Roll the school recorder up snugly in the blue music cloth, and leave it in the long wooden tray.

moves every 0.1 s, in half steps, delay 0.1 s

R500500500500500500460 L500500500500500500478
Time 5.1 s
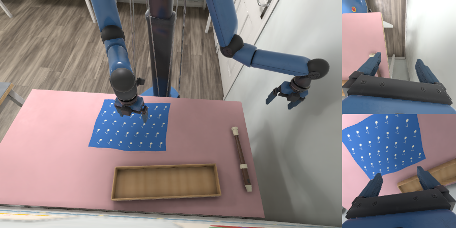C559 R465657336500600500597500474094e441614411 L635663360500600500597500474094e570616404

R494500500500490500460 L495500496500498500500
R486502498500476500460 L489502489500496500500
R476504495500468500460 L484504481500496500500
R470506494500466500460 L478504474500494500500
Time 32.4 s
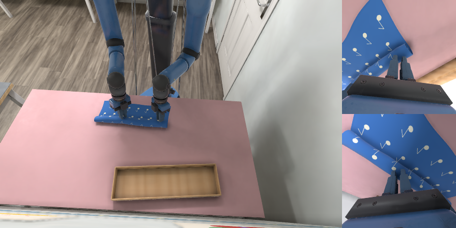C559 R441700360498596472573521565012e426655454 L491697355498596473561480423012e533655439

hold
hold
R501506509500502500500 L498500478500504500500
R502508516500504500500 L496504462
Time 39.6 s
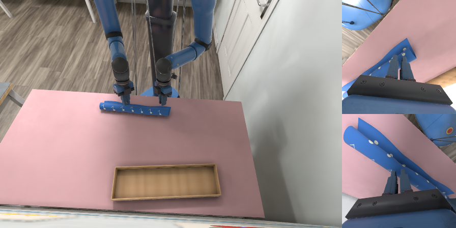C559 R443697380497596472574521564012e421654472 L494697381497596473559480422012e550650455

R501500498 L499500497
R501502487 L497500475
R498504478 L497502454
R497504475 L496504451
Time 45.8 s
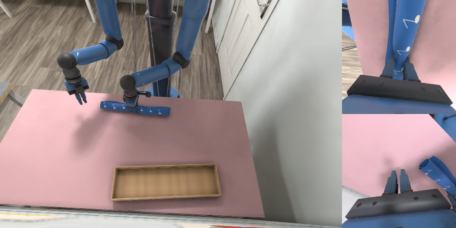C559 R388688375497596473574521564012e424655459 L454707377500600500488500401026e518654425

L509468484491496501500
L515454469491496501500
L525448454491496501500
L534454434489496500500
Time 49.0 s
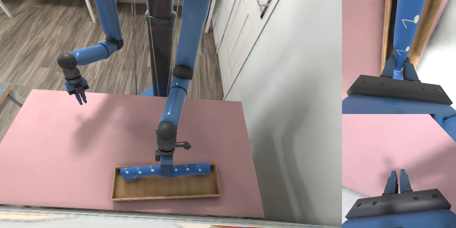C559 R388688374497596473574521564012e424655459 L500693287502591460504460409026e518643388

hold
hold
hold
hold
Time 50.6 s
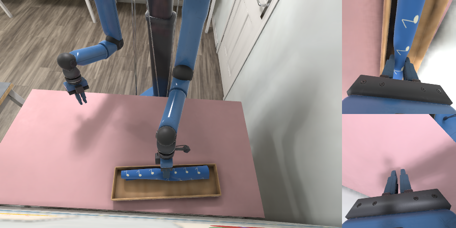C559 R388688375497596473574521564012e424655459 L500699284501591459504459409026e518642386

L502524468
L500516470
L501508472
L502502475
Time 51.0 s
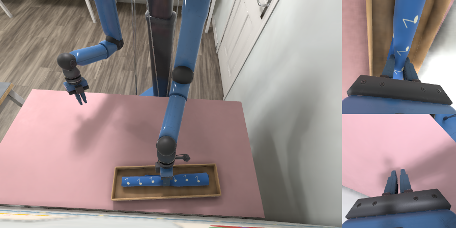C559 R388688374497596473574521564012e424655459 L500705276501591459504459409026e516634376

L502502479500500500518
L501498487
L500496494
hold
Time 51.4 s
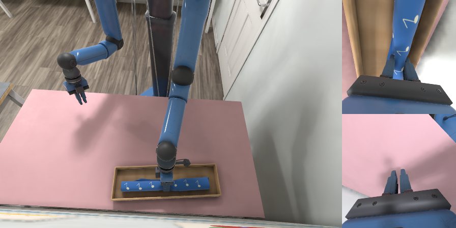C559 R388688375497596473574521564012e424655459 L501705273501591459504459409026e516631373

hold
hold
hold
hold
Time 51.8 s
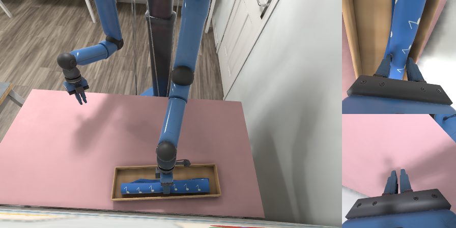C559 R388688375497596473574521564012e424655459 L501704272501591459504458409044e516631372

hold
L500490506
L501474509
L500454511
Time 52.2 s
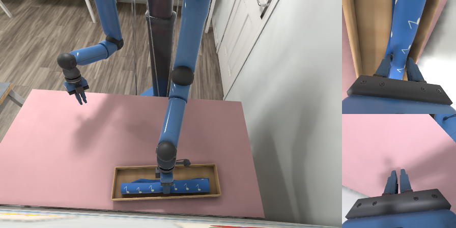C559 R388688374497596473574520564012e424655459 L501702273501591459504459409044e516633374

L500440515
L500434532
L499434549
L497452570503502499500
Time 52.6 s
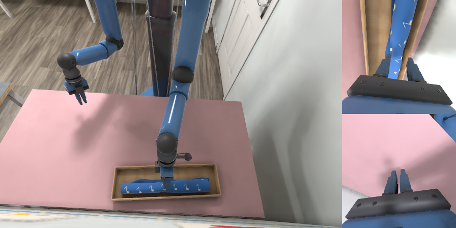C559 R388688374497596473574520564012e424655459 L501691277501591459504459409044e517637379

L497476587
L495490595
L496496594
L496498589
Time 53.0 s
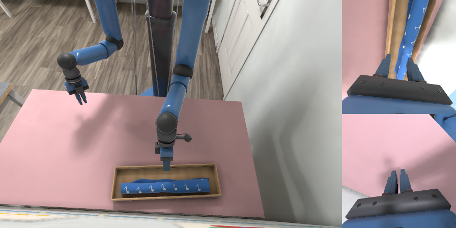C559 R388688374497596473574520564012e424655459 L500684295501591459503459409044e519646394

L497498581
L499500566
L498500551
L499500528
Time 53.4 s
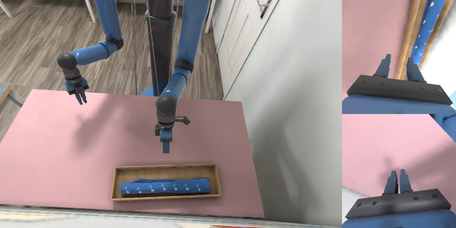C559 R388688375497596473574520564012e424655459 L499683312501591459503459409044e522652409

hold
hold
hold
hold
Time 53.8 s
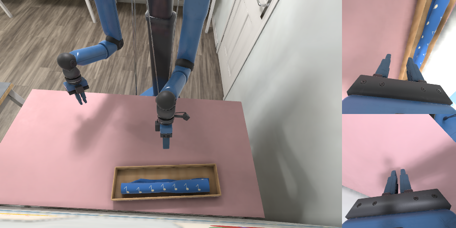C559 R388688374497596473574521564012e424655459 L499683316501591459503459409044e522653412

hold
hold
hold
hold
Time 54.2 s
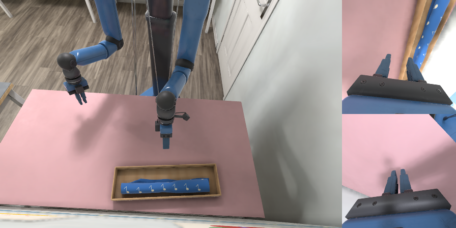C559 R388688375497596473574521564012e424655459 L499683316501591460503460409044e522653412

hold
hold
hold
hold
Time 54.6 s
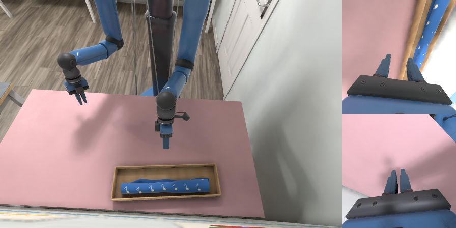C559 R388688374497596473574521564012e424655459 L499683316501591460503460409044e522653412

done
